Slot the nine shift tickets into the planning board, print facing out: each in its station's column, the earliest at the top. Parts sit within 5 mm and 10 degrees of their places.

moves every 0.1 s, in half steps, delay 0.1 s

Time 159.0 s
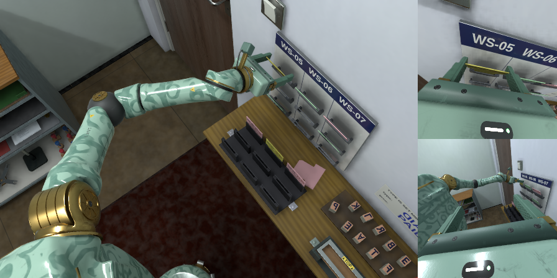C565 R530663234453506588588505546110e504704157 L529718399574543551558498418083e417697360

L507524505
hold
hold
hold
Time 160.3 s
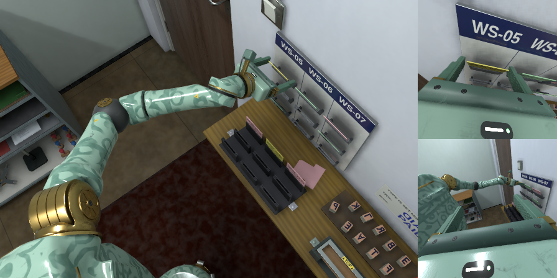C565 R530663234453506588588505547110e504704157 L526721397574543552558499419094e412698359

L448564454490500516500e460494501
L458592459485500522500e482504496
L468610469481500528500e499510496
L473616478481500530500e512514493
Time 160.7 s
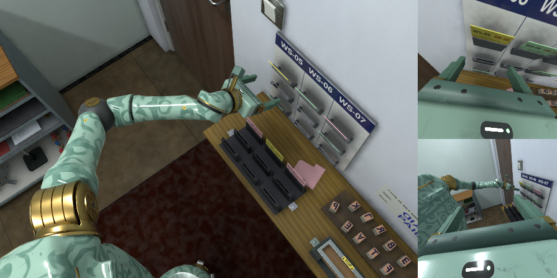C565 R530663234453506588588505546110e504704157 L516736388567557548558499419094e407699359

L478616482481500528500e520522490
L482608484483500524500e520526487
L484596487488498517500
L489576493493498511500
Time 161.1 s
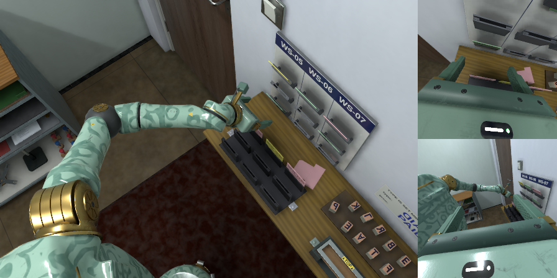C565 R530663234453506588588505546110e504704157 L512757385556572540558500419094e410703357

L492552496497500505500
L495532497
L497516500
hold
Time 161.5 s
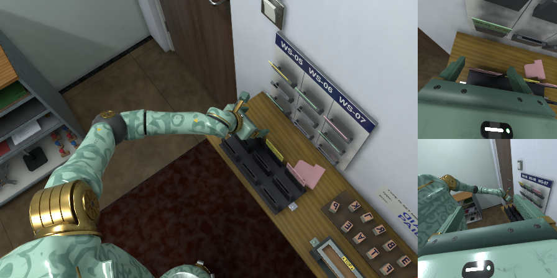C565 R530663234453506588588505546110e505704157 L511768383552577538559500419094e412707354

L500502500
hold
L500502500
L502512499
L502522499
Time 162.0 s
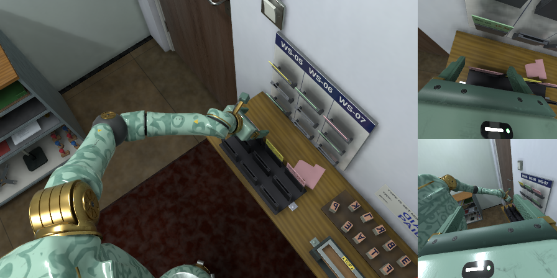C565 R530663234453506588588505546110e505704157 L511770383552576538559500419094e413708353

L499532498498500501500
L498536501
L500530500500500500500
L500520500
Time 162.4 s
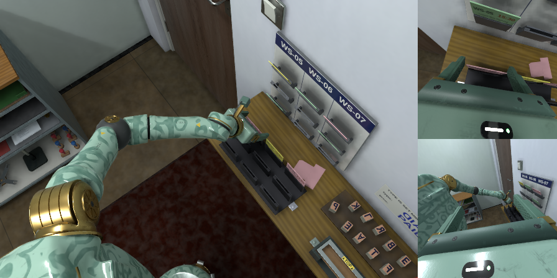C565 R530663234453506588588505546110e505704157 L511776383552577537558500419094e415711352

hold
hold
L499502498
L499502498500500500486
L500502500
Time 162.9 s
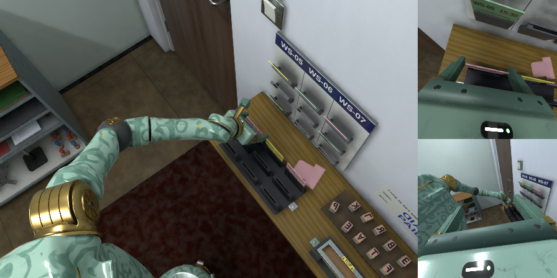C565 R530663234453506588588505546110e505704157 L511777383552577537559500419094e415711351

hold
hold
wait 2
L500488500
L499472498
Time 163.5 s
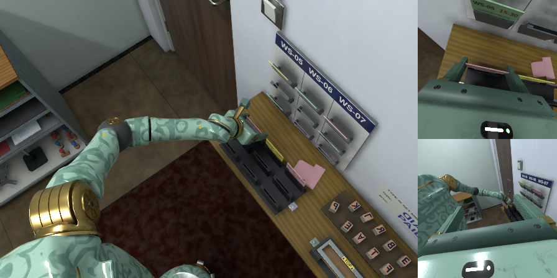C565 R530663234453506588588505546110e505704157 L511777383552577537559500419083e415711351

L499458498
L499448498e488476517
L500440500e489472519
L503434498e491466520
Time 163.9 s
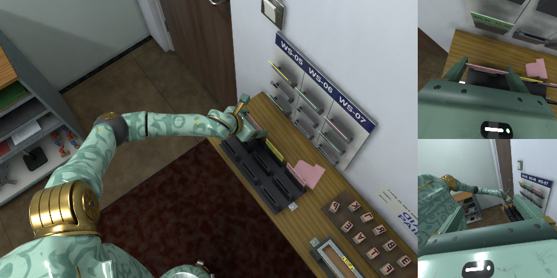C565 R530663234453506588588505547110e505704157 L511767383552577538559500419083e412706355

L514420492503502495500e495468519
L526410485506502488500
L540412476508502478500
L549420472510500471500
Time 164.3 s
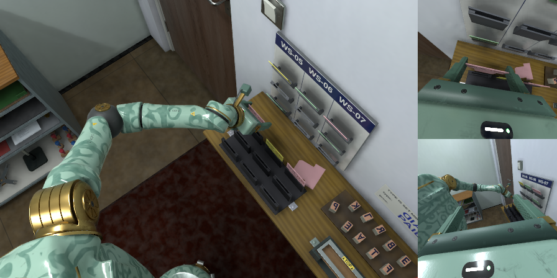C565 R530663234453506588588505547110e504704157 L514750381557572539558499419083e411701358

L552432466512502467500
L555438467514502466500
L561444467514502469500
L563448470512500473500
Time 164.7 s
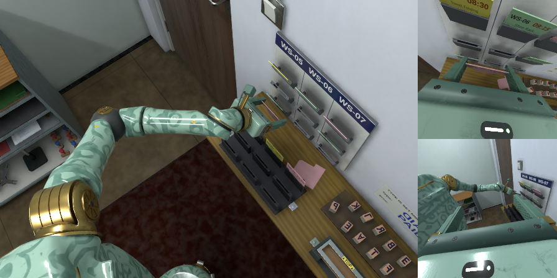C565 R530663234453506588588505547110e504704157 L526735374572554545556493418083e415708354

L559464481508500481500
L549482494e542518482
L534496504
L519504508
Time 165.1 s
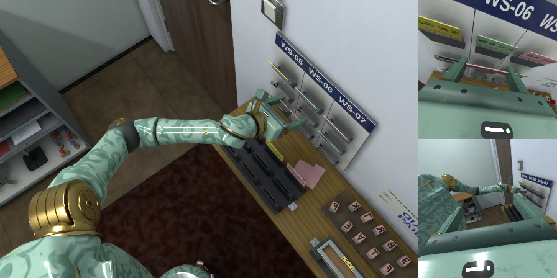C565 R530663234453506588588505546110e504704157 L538728371577544547556491417083e424712350

L508508507
hold
L500502500
L499502498502500499500
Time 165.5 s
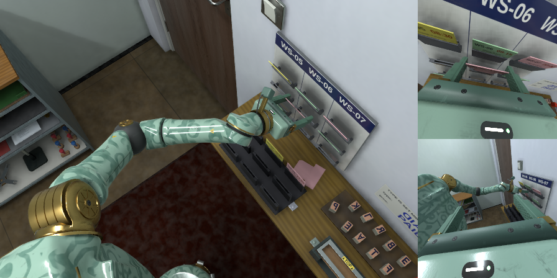C565 R530663234453506588588505546110e504704157 L540729372577544547555491417083e425712349

hold
hold
L501504504
L503508508
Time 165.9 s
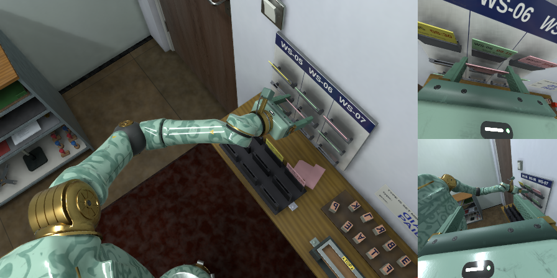C565 R530663234453506588588505546110e504704157 L540729372577543547555491417083e425712349

L505510506
L505510506
L503510508
L501512507
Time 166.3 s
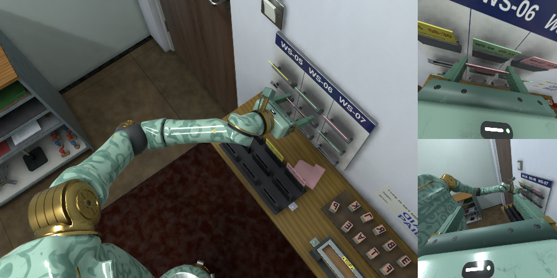C565 R530663234453506588588505546110e504704157 L541730374577543547555491417083e426712349

L504516505503498500500
L508522501505496503500
L514532499508496507500
L518542504508496507500
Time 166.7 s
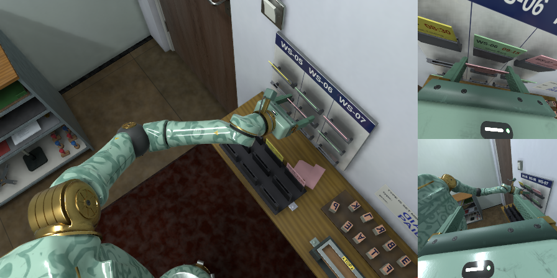C565 R530663234453506588588505546110e504704157 L542734374575543549557494418083e429714347

L518546506505496503500
L513540507504498502500
L507524505
L501510502
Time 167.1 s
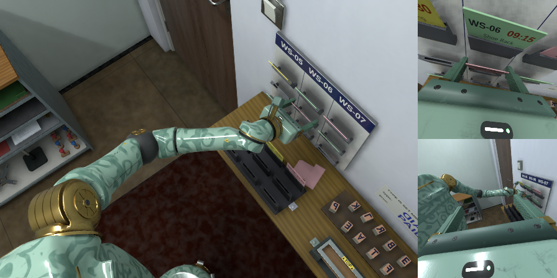C565 R530663234453506588588505546110e504704157 L546742376573544552558499419083e433716343

hold
hold
hold
L500502500500500500511
hold
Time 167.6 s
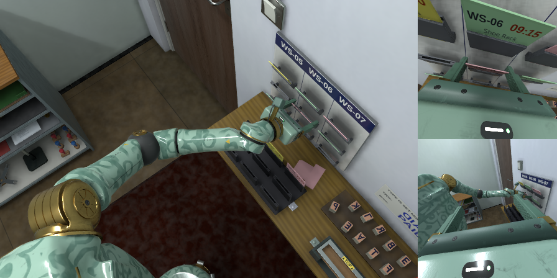C565 R530663234453506588588505546110e504704157 L546743376573543552558499419094e433716343

hold
hold
L496500498
L488498491
L475496481498500501500
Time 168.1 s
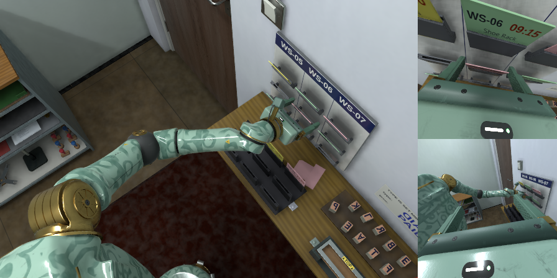C565 R530663234453506588588505546110e504704157 L545743375573543552558499419094e433716343

L453504466493500508500
L437518456490500516500e454504506
L439540459486500524500e464504503
L453560466481500528500
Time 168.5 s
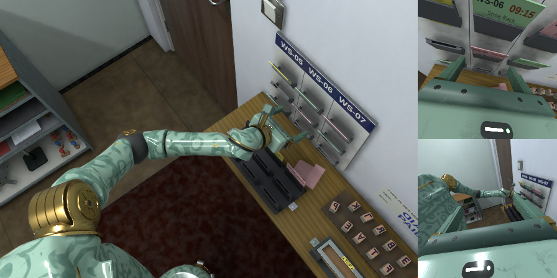C565 R530663234453506588588505547110e504704157 L534746367568554549559499419094e424717345

L465574474478500530500
L472578481480500529500
L476576486484500525500
L482570486486500518500
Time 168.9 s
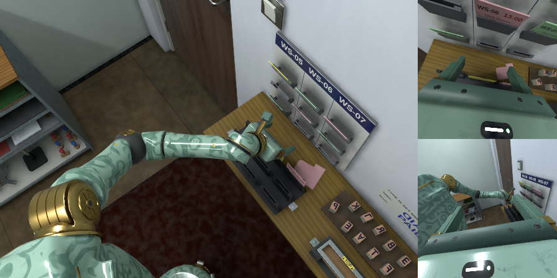C565 R530663234453506588588505546110e504704157 L527761363556573540559500419094e424718344

L488552491493500511500
L493532495
L496516498498500501500
hold
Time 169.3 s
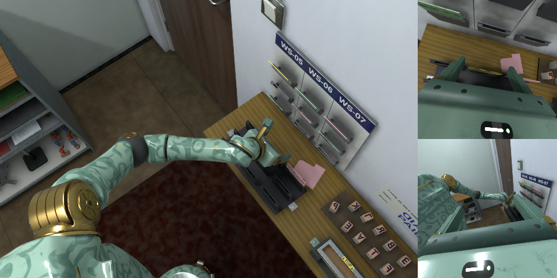C565 R530663234453506588588505546110e504704157 L526769361552577537558500419094e425719343

hold
hold
L500512503
L500522503
L500532500
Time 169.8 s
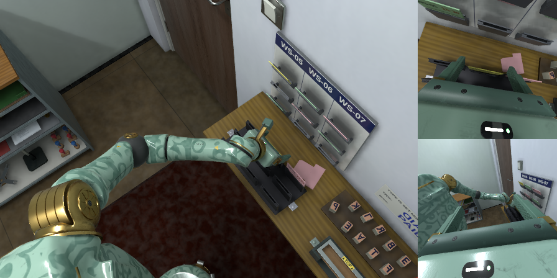C565 R530663234453506588588505546110e504704157 L526770362552577537558500419094e425719343

L499536498
L499532498
L500522500
hold
